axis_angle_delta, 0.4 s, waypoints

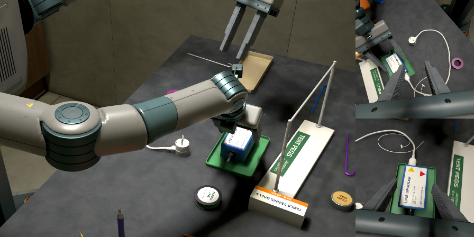R 650 302 67, -3 57 -82, 100 5 0, 84. L 574 398 239, -16 -47 -87, -94 35 -2, 48. Camera 948 -623 820, -37 71 -60, 88 48 2

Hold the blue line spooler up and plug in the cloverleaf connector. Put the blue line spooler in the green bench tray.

right position: 0.1 -2.0 7.9; rotation: 1.00 0.02 -0.09 0.4
left position: 0.0 0.0 0.0; rotation: 0.00 -1.00 -0.02 0.4
